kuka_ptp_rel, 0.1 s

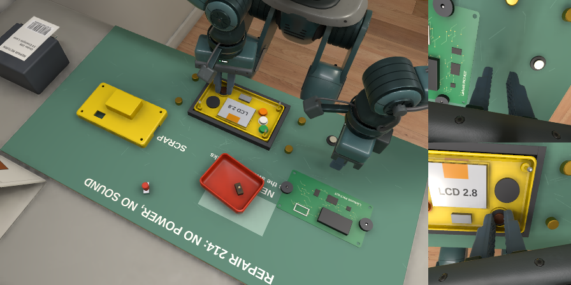R joints 106 23 -114 119 -85 68 -103, 342 -54 37, 0 0 -100, 27 -96 1, 14. L joints 75 54 -76 117 83 -96 -28, 402 215 55, 0 0 -100, -100 0 0, 21. Torso joints 328. Base. Camera 756 134 617, -43 -22 -88, -46 89 0

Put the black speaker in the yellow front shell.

R: GRIP(0.0)
L: PTP_REL {A1 -0.36, A2 0.71, A3 0.30, A4 2.84, A5 0.15, A6 -0.24, A7 2.10}
